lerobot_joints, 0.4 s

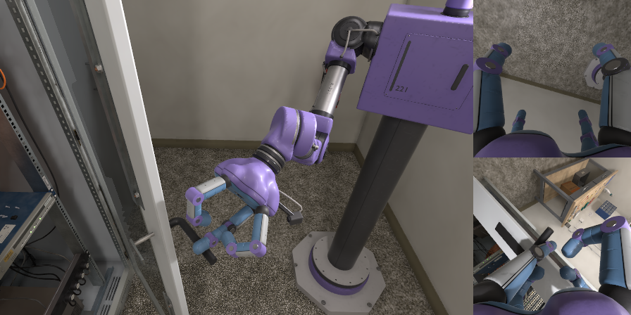R joints 38 1 94 10 -87 48, 833 -341 1156, 83 -28 -48, 41 -29 87, 14, tips 0 0 179, 34 0 132, 0 34 132, -34 0 132. L joints 49 0 55 47 -131 138, 736 258 892, 0 0 -100, 0 -100 0, 195, tips 0 110 179, 110 0 179, 0 -110 179, -110 0 179. Camera 1062 -165 1582, -70 -34 -63, -45 89 2
{"right_j1.pos": 37.9, "right_j2.pos": 1.3, "right_j3.pos": 94.3, "right_j4.pos": 9.8, "right_j5.pos": -87.1, "right_j6.pos": 47.9, "right_grip.pos": 7, "right_thumb_x.pos": 0.0, "right_thumb_y.pos": 0.1, "right_thumb_z.pos": 178.6, "right_index_x.pos": 34.4, "right_index_y.pos": 0.4, "right_index_z.pos": 132.0, "right_middle_x.pos": 0.0, "right_middle_y.pos": 34.0, "right_middle_z.pos": 132.4, "right_ring_x.pos": -34.4, "right_ring_y.pos": 0.1, "right_ring_z.pos": 132.0, "left_j1.pos": 48.7, "left_j2.pos": 0.0, "left_j3.pos": 55.2, "left_j4.pos": 47.4, "left_j5.pos": -130.8, "left_j6.pos": 137.5, "left_grip.pos": 100, "left_thumb_x.pos": 0.0, "left_thumb_y.pos": 109.8, "left_thumb_z.pos": 178.8, "left_index_x.pos": 109.9, "left_index_y.pos": 0.0, "left_index_z.pos": 178.8, "left_middle_x.pos": 0.0, "left_middle_y.pos": -109.9, "left_middle_z.pos": 178.8, "left_ring_x.pos": -109.9, "left_ring_y.pos": 0.0, "left_ring_z.pos": 178.8}

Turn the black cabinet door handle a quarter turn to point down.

{"right_j1.pos": 36.3, "right_j2.pos": -5.7, "right_j3.pos": 88.9, "right_j4.pos": -12.6, "right_j5.pos": -81.8, "right_j6.pos": 50.7, "right_grip.pos": 8, "right_thumb_x.pos": 0.0, "right_thumb_y.pos": -0.7, "right_thumb_z.pos": 178.8, "right_index_x.pos": 34.5, "right_index_y.pos": 0.4, "right_index_z.pos": 132.0, "right_middle_x.pos": 0.0, "right_middle_y.pos": 33.9, "right_middle_z.pos": 132.6, "right_ring_x.pos": -34.5, "right_ring_y.pos": 0.1, "right_ring_z.pos": 131.9, "left_j1.pos": 48.7, "left_j2.pos": 0.0, "left_j3.pos": 55.2, "left_j4.pos": 47.5, "left_j5.pos": -130.8, "left_j6.pos": 137.5, "left_grip.pos": 100, "left_thumb_x.pos": 0.0, "left_thumb_y.pos": 109.8, "left_thumb_z.pos": 178.8, "left_index_x.pos": 109.9, "left_index_y.pos": 0.0, "left_index_z.pos": 178.8, "left_middle_x.pos": 0.0, "left_middle_y.pos": -109.9, "left_middle_z.pos": 178.8, "left_ring_x.pos": -109.9, "left_ring_y.pos": 0.0, "left_ring_z.pos": 178.8}
